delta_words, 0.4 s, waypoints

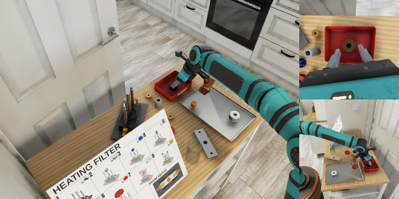R 132 837 853, -37 90 23, 53 0 85, 56. Camera 893, 0 75 66, 100 0 0

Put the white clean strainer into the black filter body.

R right 128 up 49 near 83 ccw 9
